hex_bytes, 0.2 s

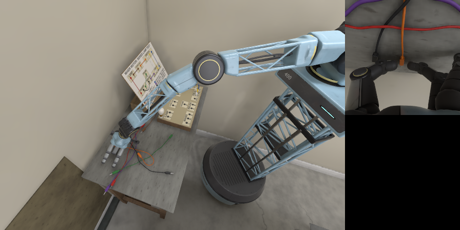R -298 913 450, -43 90 6, -18 -2 -98, 22, tips 0 -24 158, 30 125 156, 0 22 160, -30 122 159. Base. Camera 1732, 5 79 61, 100 -6 0

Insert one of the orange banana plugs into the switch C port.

83A7FC8717E77F97DFDA8800800800800800800800800800800800800800800800
